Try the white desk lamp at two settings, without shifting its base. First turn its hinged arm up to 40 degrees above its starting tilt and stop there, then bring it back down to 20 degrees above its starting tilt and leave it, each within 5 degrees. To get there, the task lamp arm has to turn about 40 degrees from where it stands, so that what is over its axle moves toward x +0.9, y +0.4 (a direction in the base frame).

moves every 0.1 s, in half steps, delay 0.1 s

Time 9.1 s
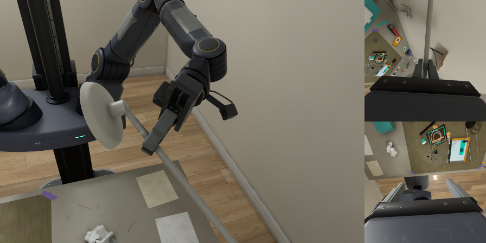C537 R384589361500600500406500465110e336538423 L493581334454532417514411457013e490551454

hold
hold
L497500503500500500540
L498500504500500500540
L498498504500500500540
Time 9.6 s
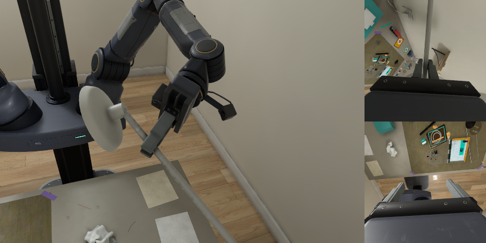C537 R384589361500600500406500465110e336538423 L492582334454534418511410457013e489551454

L500498503500500500540
L499498501500500500540
L499498501500500500527
hold
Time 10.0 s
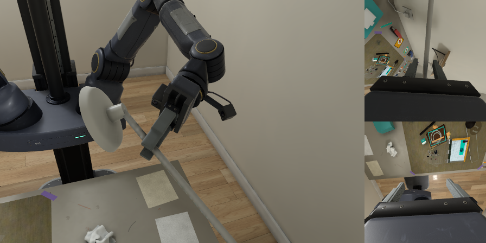C537 R384589361500600500406500465110e336538423 L492582334454534418511410457046e489551454

hold
L501496504
L510490520
L522482540
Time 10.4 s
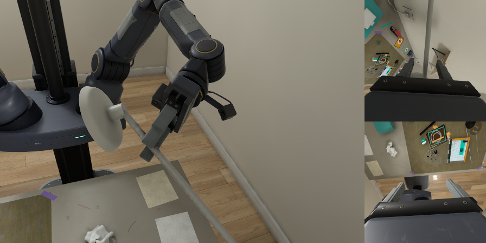C537 R384589361500600500406500465110e336538423 L492582334454534418511410457058e489551454

L533478561
L544476573
L551478578
L548480572
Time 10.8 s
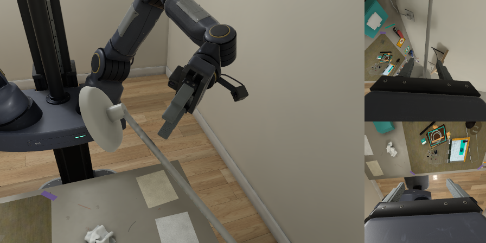C537 R384589361500600500406500465110e336538423 L501578347454534418511410457058e489548462

L542484562
L529490544
L515494526
hold
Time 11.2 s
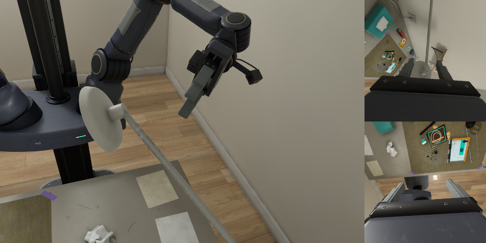C537 R384589361500600500406500465110e336538423 L509575359454534418511410457058e489546469

L499498501
hold
hold
hold
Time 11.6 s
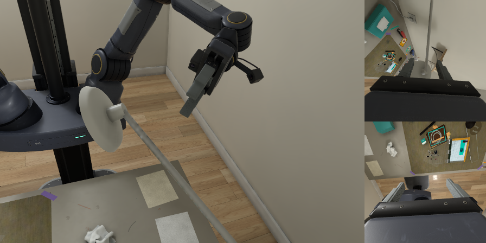C537 R384589361500600500406500465110e336538423 L509575359454534418511410457058e489546470

hold
hold
hold
hold
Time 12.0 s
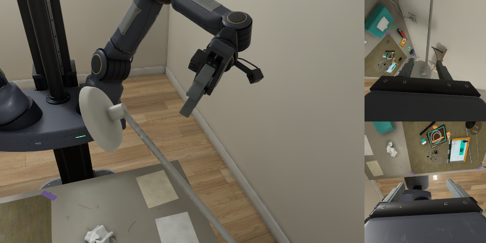C537 R384589361500600500406500465110e336538423 L509575359454534418511410457058e489546470

hold
hold
hold
hold
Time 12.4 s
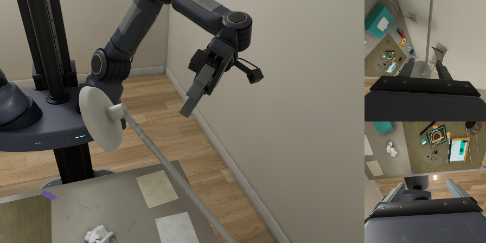C537 R384589361500600500406500465110e336538423 L509575359454534418511410457058e489546470

done
